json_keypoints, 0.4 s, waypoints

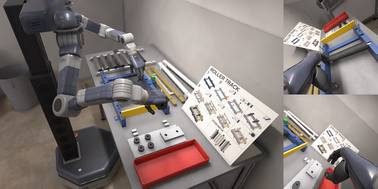R 363 -551 232, 25 5 -97, 95 18 25, 30, tips 15 24 124, 24 69 126, 6 69 125, -10 40 65, -21 39 59. L 420 -110 123, -2 2 -100, -28 96 2, 62, tips 15 -8 125, 24 -85 125, 6 -85 126, -10 -40 66, -21 -39 59. Base. Camera 81 -1111 794, 28 74 -61, 93 -36 -1
{"right": {"points": [333.1, -557.3, 348.0, 338.7, -555.8, 225.5, 386.3, -547.0, 238.0], "thumb": [14.7, 24.3, 124.3], "index": [24.1, 69.3, 125.6], "middle": [5.9, 69.2, 125.3], "ring": [-9.6, 40.3, 65.5], "little": [-21.0, 39.1, 59.2]}, "left": {"points": [421.8, -112.3, 242.9, 408.7, -70.9, 123.8, 431.2, -149.4, 122.1], "thumb": [15.2, -8.4, 124.8], "index": [24.1, -85.0, 125.5], "middle": [6.2, -85.1, 125.6], "ring": [-9.7, -40.2, 66.0], "little": [-21.0, -39.4, 59.2]}, "base": [0.0, 0.0, 0.000]}

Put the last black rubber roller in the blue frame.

{"right": {"points": [333.0, -557.3, 347.9, 338.8, -556.1, 225.5, 386.0, -547.3, 237.9], "thumb": [14.8, 24.4, 124.3], "ring": [-9.6, 40.4, 65.1], "little": [-21.0, 39.9, 58.4]}, "left": {"points": [487.4, 18.8, 242.1, 455.0, 54.6, 124.9, 506.4, -8.8, 119.8], "thumb": [15.3, -7.8, 124.7], "index": [24.0, -84.5, 125.5], "middle": [6.1, -84.6, 125.6], "ring": [-9.8, -40.0, 65.9], "little": [-20.8, -39.5, 59.3]}, "base": [-0.1, 0.0, 0.000]}
